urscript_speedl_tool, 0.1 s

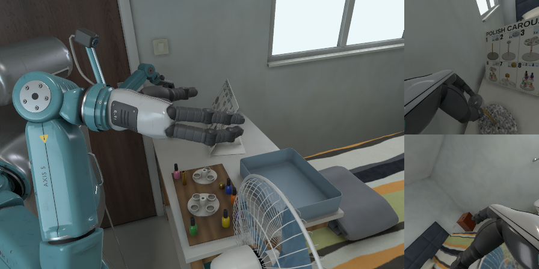R 4 164 365, 84 18 51, 51 6 -86, 96, tips 15 -12 123, 21 106 124, 4 106 125. L -201 589 1444, 21 97 -11, -47 0 -88, 19, tips 15 -23 124, 15 -70 126, 7 -45 63. Base. Camera 805, -3 50 87, 100 5 0

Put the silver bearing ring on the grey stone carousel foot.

speedl(in_tool([0.000, 0.000, 0.000, 0.00, 0.00, 0.00]), a=5) # right
rq_move(0) # right
set_thumb([0.000, 0.000, 0.000]) # right
set_index([0.000, 0.000, 0.000]) # right
set_middle([0.000, 0.000, 0.000]) # right
speedl(in_tool([-0.003, -0.001, 0.023, 0.00, 0.05, 0.00]), a=5) # left
rq_move(243) # left
set_thumb([0.000, 0.000, 0.000]) # left
set_index([0.000, 0.000, 0.000]) # left
set_middle([0.000, 0.000, 0.000]) # left
set_base([0.000, 0.000, 0.00])
